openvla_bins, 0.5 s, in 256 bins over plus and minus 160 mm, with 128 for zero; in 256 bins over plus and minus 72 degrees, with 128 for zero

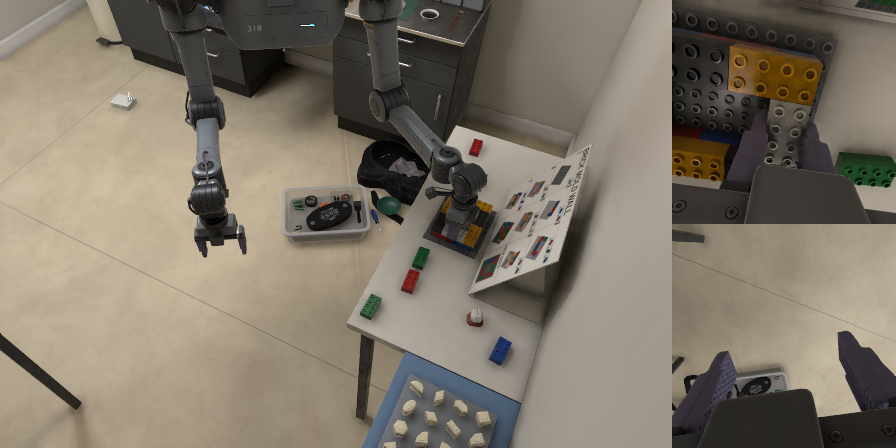R -300 69 1369, 1 62 79, -100 8 -5, 94. L 336 19 1439, 1 62 79, -49 69 -53, 30. Base. Camera 1193, -1 -62 -79

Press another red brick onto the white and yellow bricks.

128 128 128 128 128 128 255 128 123 121 128 128 128 109 128 128 128
